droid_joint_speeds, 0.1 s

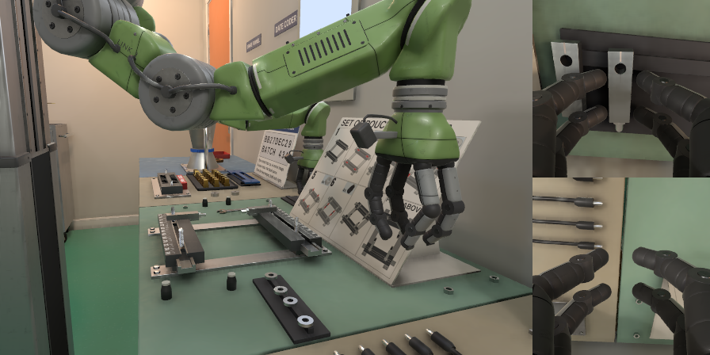R joints 32 -11 54 69 59 -147 -68, 427 -414 128, 0 0 -100, -9 100 0, 20, tips 18 -18 146, 18 18 146, -18 18 147, -18 -18 147. L joints -3 25 11 57 142 115 58, 589 173 26, 0 0 -100, -6 100 0, 25, tips 18 20 146, 18 -21 147, -18 -21 147, -18 20 147. Torso joints 775. Base. Camera 114 -759 273, 33 93 -18, 94 -33 1

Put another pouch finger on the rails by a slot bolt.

[0.00, 0.00, 0.00, 0.00, 0.00, 0.00, 0.00, 0.84, 0.000, 0.000, 0.000, 0.000, 0.000, 0.000, 0.000, 0.000, 0.000, 0.000, 0.000, 0.000, 0.00, 0.00, 0.00, 0.00, 0.00, 0.00, 0.00, 0.88, 0.000, 0.000, 0.000, 0.000, 0.000, 0.000, 0.000, 0.000, 0.000, 0.000, 0.000, 0.000, 0.000, 0.000, 0.000, 0.00]
